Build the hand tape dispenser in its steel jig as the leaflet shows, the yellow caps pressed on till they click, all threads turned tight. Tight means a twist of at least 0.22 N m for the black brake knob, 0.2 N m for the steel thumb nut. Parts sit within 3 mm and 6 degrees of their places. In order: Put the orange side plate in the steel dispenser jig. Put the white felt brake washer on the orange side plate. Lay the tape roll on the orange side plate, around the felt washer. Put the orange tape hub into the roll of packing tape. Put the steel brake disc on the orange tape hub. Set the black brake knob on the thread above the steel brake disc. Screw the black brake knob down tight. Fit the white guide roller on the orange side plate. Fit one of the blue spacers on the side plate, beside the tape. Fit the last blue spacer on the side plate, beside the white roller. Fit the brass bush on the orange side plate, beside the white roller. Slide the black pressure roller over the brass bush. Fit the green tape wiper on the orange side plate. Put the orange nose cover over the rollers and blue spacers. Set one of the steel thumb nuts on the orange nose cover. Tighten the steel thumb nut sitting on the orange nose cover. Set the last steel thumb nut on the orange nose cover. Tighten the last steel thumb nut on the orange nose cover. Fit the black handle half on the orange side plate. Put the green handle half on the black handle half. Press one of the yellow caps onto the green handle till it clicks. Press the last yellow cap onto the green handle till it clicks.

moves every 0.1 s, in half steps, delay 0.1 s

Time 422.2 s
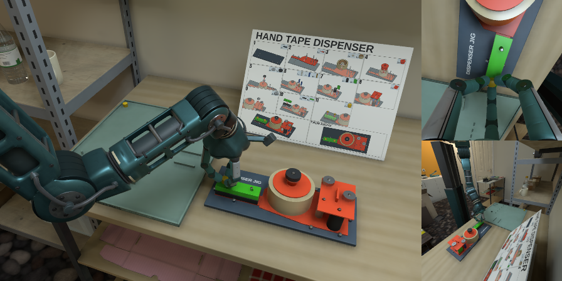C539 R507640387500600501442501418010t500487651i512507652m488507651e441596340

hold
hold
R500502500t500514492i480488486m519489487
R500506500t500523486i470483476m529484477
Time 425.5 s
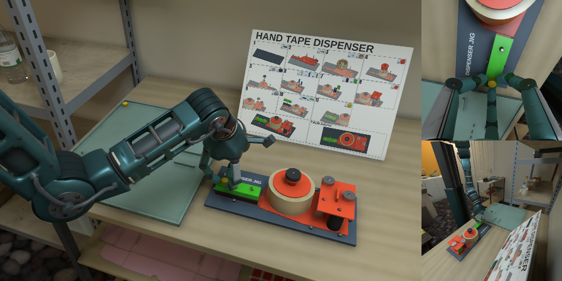C539 R507640387500600501442501418023t500480652i517510652m483510652e441596340

R476438511499494498500
R454442531500488500500
R429466558501480502500
R411488581498472501500
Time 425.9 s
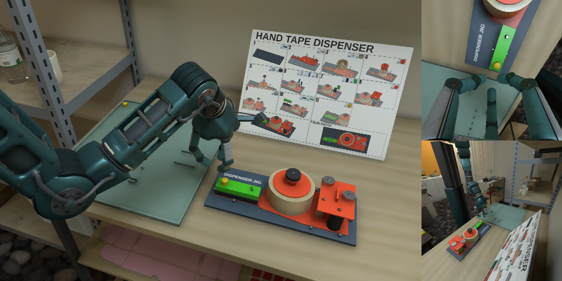C539 R498628394501600501450501413024t500480653i518510653m482510653e439596342

R408498593498470501500
R413500599500470500500
R419500604501470502500
R422500607501472502500
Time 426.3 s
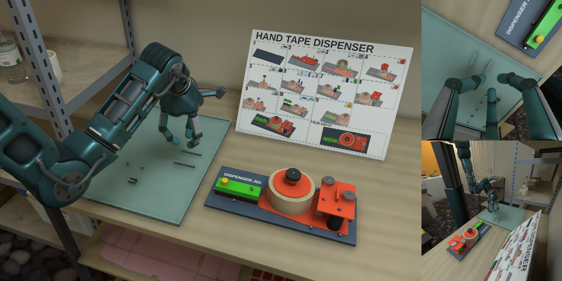C539 R481628412501600500468500405024t500480653i518510653m482510653e436596347

R426500609501474502500
R427500611501474502500
R428500613501476502500
R427500611501478502500
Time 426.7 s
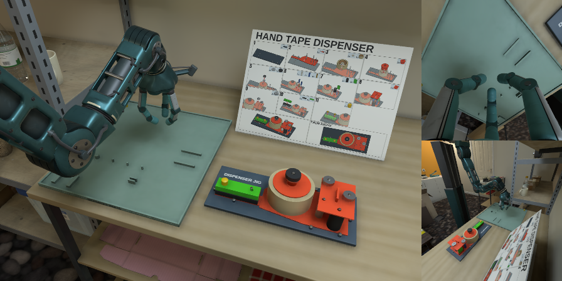C539 R465628435500600500487500401024t500480653i518510653m482510653e435592360

R426498609503480500500
R423498609503480500500
R422498607503482500500
R420494606501482502500
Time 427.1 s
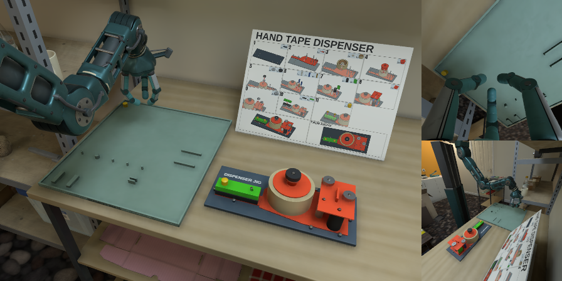C539 R448628459500600500502500400024t500480653i518510653m482510653e433583376

R418486603501484502500
R427464591503486500500
R438440577503488500500
R456426555503492500500
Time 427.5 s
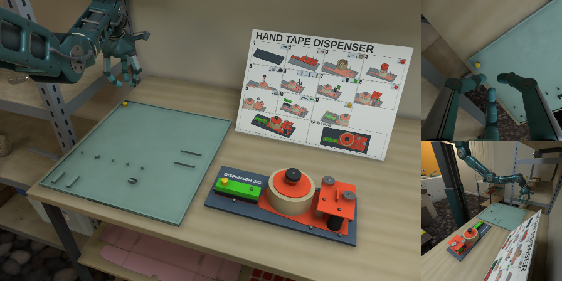C539 R430621481500600499515499401024t500480653i518510653m482510653e426563398

R473426534
R488440517
R496460508
R501482502
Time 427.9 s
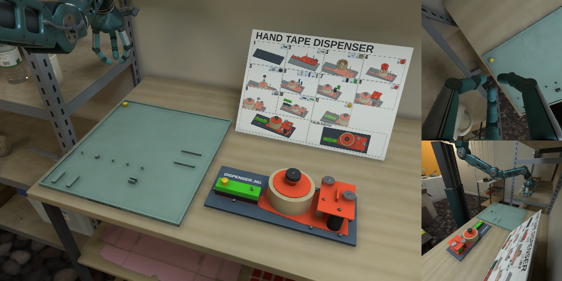C539 R427609486500600501516500401024t500480653i518510653m482510653e424556402

R501496502
R501504502
R500504500500498500500
hold
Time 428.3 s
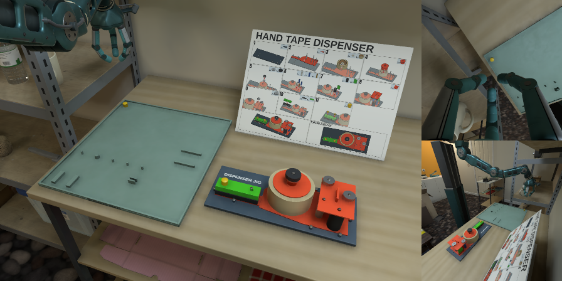C539 R427608486500600500516500401024t500480653i518510653m482510653e424555402

hold
hold
R500502500
R500512500e500512500
R500526500e500526500
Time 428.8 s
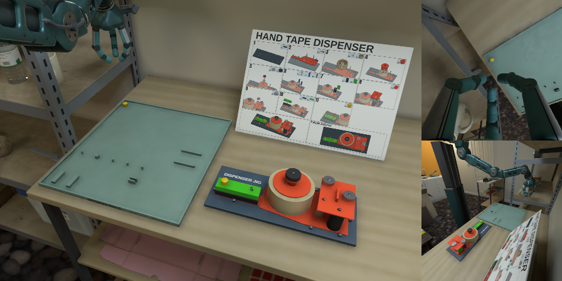C539 R427609486500600501517501401024t500480653i518510653m482510653e425556402

R500540500e500538500
R500548500e500540500
R500550500e500540500
R500544500e500538500
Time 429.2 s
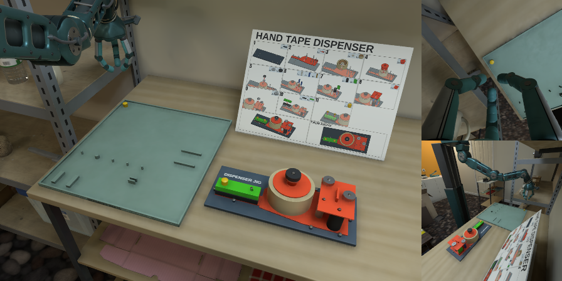C539 R427617486500600500517500401024t500480653i518510653m482510653e425562402

R500536500e500538500
R500532500e500538500
R500536500e500538500
R500538500e500538500
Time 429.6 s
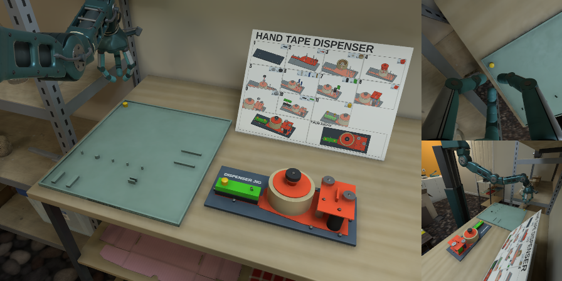C539 R427626486500600500517500401024t500480653i518510653m482510653e425570402

R500538500e500538500
R500538500e500538500
R500536500e498538501
R500538500e498538501
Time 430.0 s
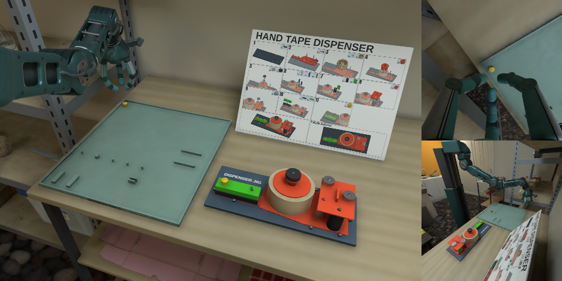C539 R427634486500600500517500401024t500480653i518510653m482510653e425579402

R500538500e498538501
R500536500e500538500
R500528500e498538501
R500516500e500528503
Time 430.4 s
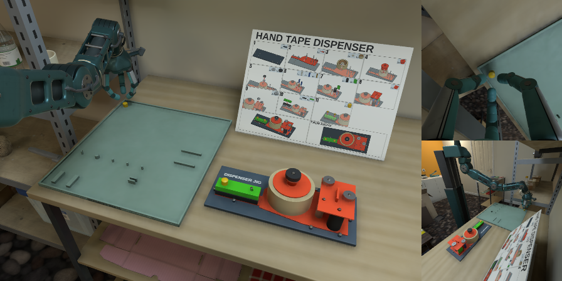C539 R427642486500600500517500401024t500480653i518510653m482510653e425587402

hold
hold
hold
hold
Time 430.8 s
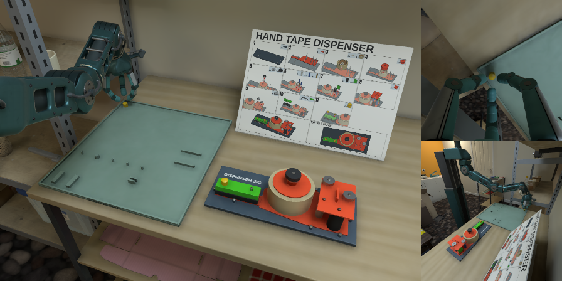C539 R427643486500600500517500401024t500480653i518510653m482510653e425590402

hold
R500510500
R499518498
R500526497
R500526500
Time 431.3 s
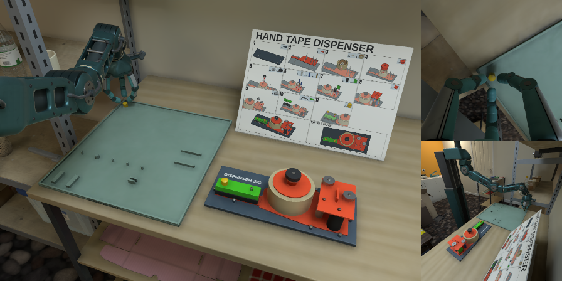C539 R427645486500600500517500401024t500480653i518510653m482510653e425591402

R500520500
R500514500
hold
R500502500
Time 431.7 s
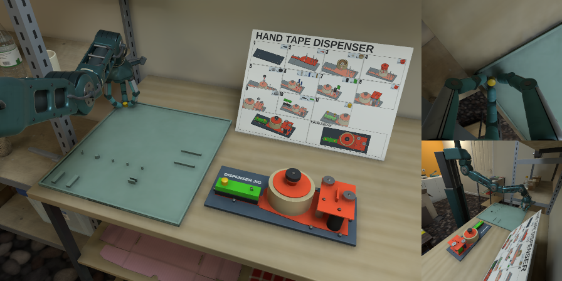C539 R427649486500600500517500401024t500480653i518510653m482510653e425591402

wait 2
Rt500505500i496497500m505497500
hold
Rt500505500i495497500
Rt500505500i495497500m505497500
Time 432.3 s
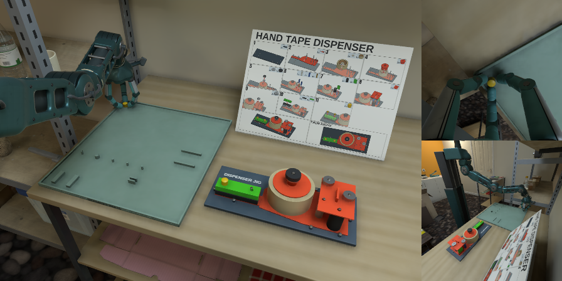C539 R427649486500600500517500401018t500483653i516509653m485509653e425591402

Rt500505500i495497500m505497500
Rt500501499i498499499m502499499
Rt500506497i491495495m508495495
Rt500511493i485491490m515491490
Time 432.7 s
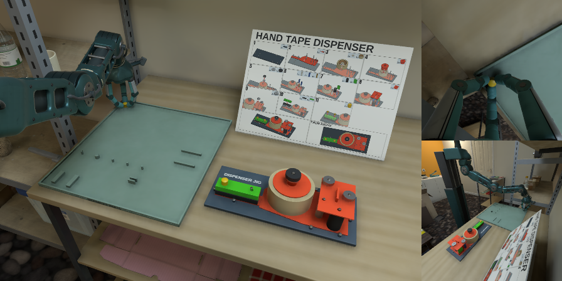C539 R427649486500600501517501401013t500486653i513508654m487507654e425591402

Rt500514492i482489488m518490488
hold
R500492500
R502478499
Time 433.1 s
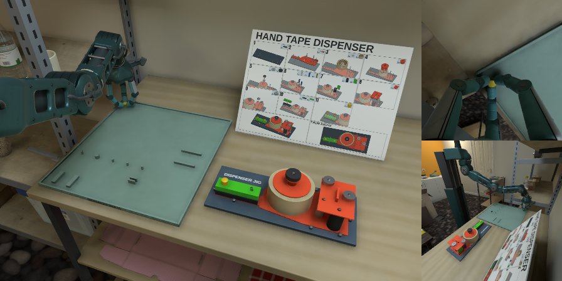C539 R427649486500600500517500401010t500487652i512507652m489507652e425591402

R507460492500502500500
R517446479500504500500
R534442463498506501500
R556448445497510500500
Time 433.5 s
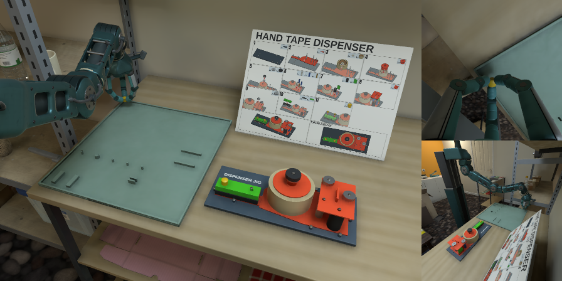C539 R428642484500600501516501401010t500487652i512507652m489507652e425593401

R576462428497514500500
R584484416498516501500
R588498411498516501500
R588502408497518500500
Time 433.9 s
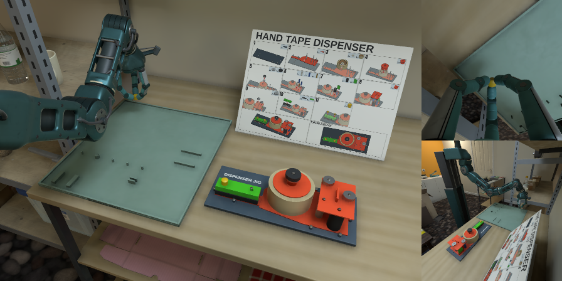C539 R442634470500600501507501400010t500487652i512507652m489507652e432603393

R584500406497518500500
R583502404497520500500
R581502403497520500500
R579502403497522500500
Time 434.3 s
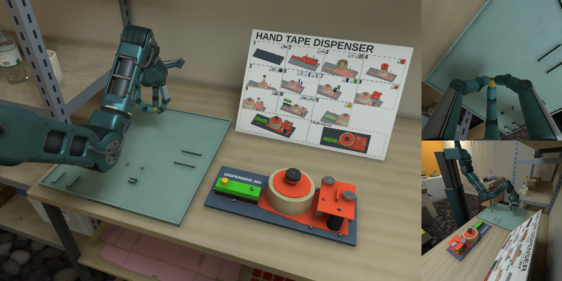C539 R463634447500600501491501400010t500487652i512507652m489507652e441615378

R579500403499522498500
R579500403499524498500
R580502401498524501500
R579502403498524501500
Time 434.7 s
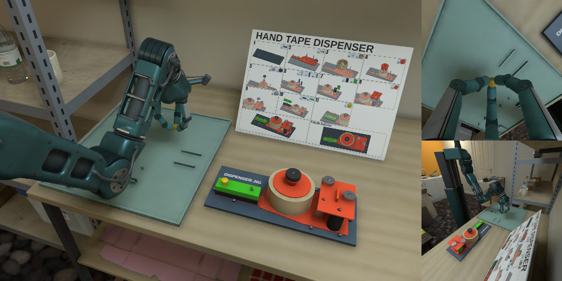C539 R477633429500600501477501403010t500487652i512507652m489507652e446619369

R580502404497526500500
R581500406497526500500
R582500407497526500500
R583500409499526498500
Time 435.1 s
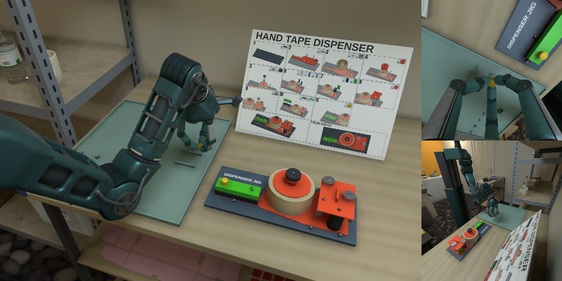C539 R496634406500600500457500410010t500487652i512507652m489507652e454621357

R581500416500526500500
R576500425500524500500
R569500436499520498500
R559500449499516498500
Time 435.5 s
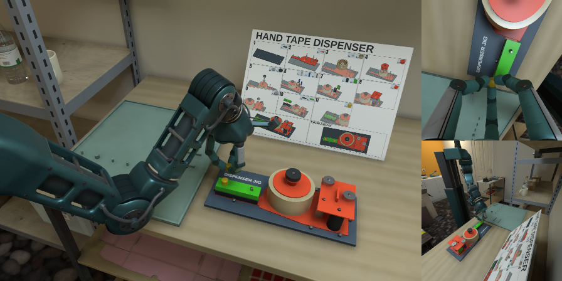C539 R511634390499600501443500418010t500487652i512507652m489507652e459621351

R546500464499512498500
R531504478
R519506488499504498500
R508506497
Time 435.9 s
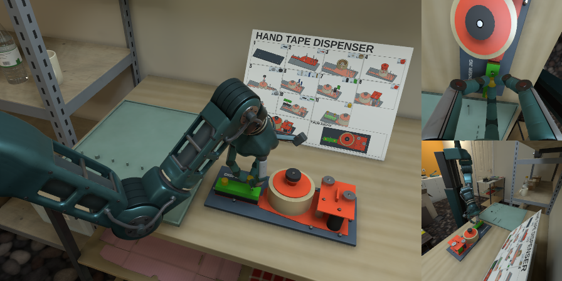C539 R522634382500600500436500423010t500487652i512507652m489507652e464619348

R500504500
R498504501
Rt500512494
hold
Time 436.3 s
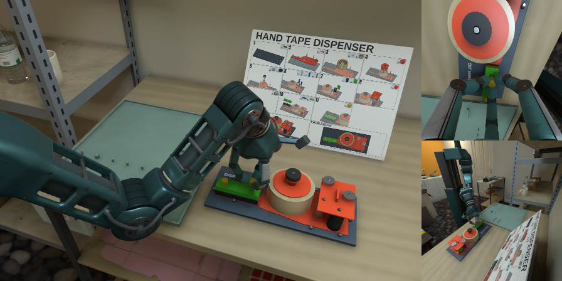C539 R522635381500600500435500424010t500487652i512507652m489507652e464619347

hold
R500502500
R500506500
R498510501
R497512500
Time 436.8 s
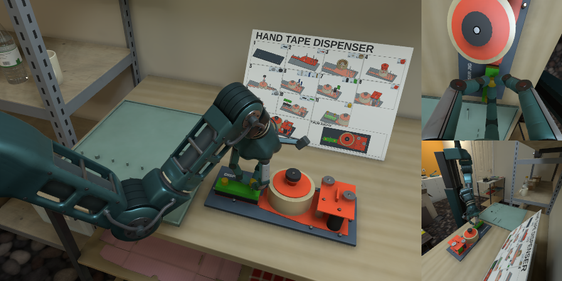C539 R523636382500600500435500424010t500487652i512507652m489507652e464619347

R499512498
R500512500
R500512500
R500512500
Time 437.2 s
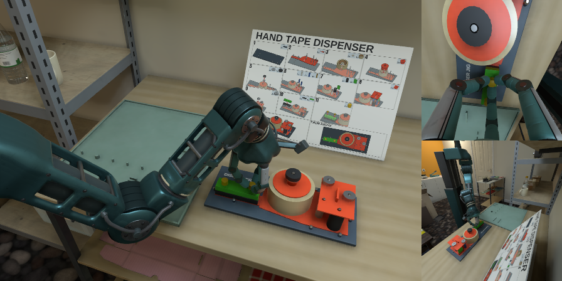C539 R522639381500600500435500424010t500487652i512507652m489507652e462620347

R500510500
R500506500
hold
hold
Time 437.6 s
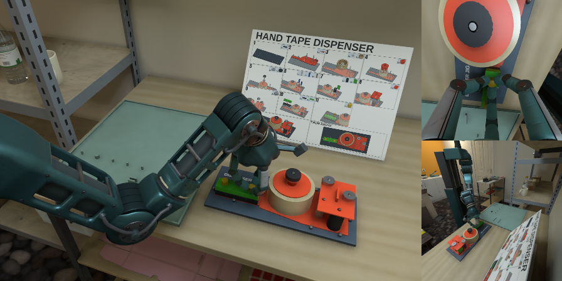C539 R522640382500600500435500424010t500487652i512507652m489507652e461621346

R500504500t500519489i474485480m526485480
R500506500t500526483i466481470m534481470
R500510500t500527483i466480470
R500514500m534481470
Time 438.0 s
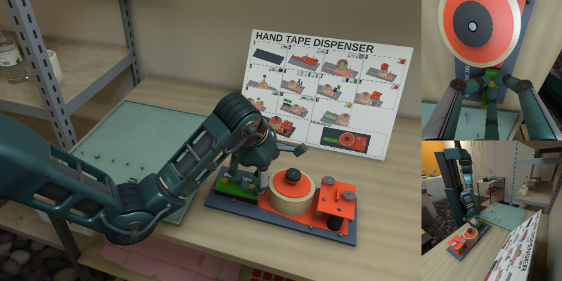C539 R522641382500600500435500424009t500487651i512507651m489506652e461621346

R500516500500500500500
R499518498
R499520498
hold
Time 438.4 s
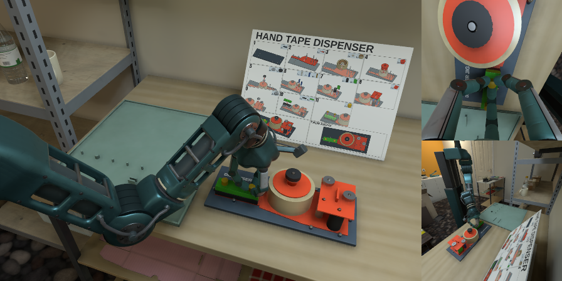C539 R523641382501600501435501424008t500488651i511506651m489506651e461621346

R500514500t500527482i467481472m534481471
R500508500
R500504500
R499500498
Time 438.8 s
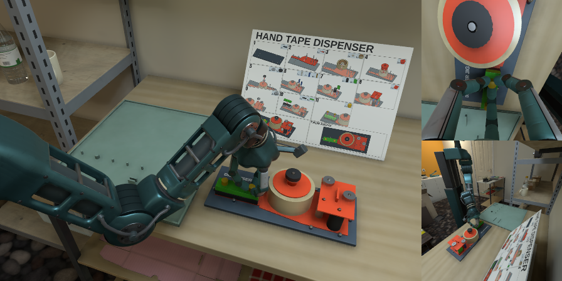C539 R523641382501600500435501424008t500488651i511506651m489506651e461621346

hold
R500500500
hold
hold
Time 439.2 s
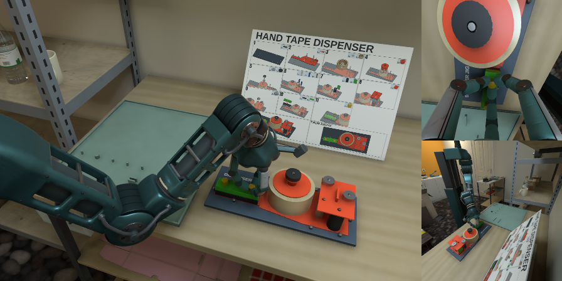C539 R522641382501600500435500424008t500488651i511506651m489506651e461621346

Rt500521487i474485480m527484479
Rt500507497i490494495m510494495
Rt500499500i500500501m500500501
Rt500499500i501501500m499500500
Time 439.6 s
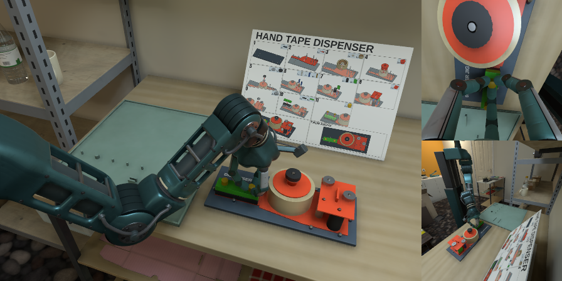C539 R523641382501600500435500424010t500487651i512507652m488507652e461621346

Rt500498499i501501499m499500499
Rt500498499i501501499m499501499
Rt500497499i502501499m498501499
Ri503502500m498501500
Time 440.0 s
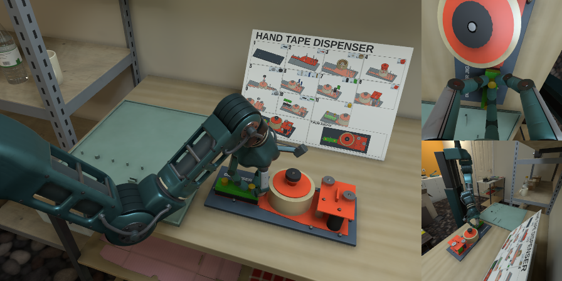C539 R523641382501600500435500424015t500484651i514508651m486508652e461621346

R499498498t500499500i502501500m498501500
R499488498t500499501
R500478500t500499501m498501500
R501474502t500498501i501501501m498501501
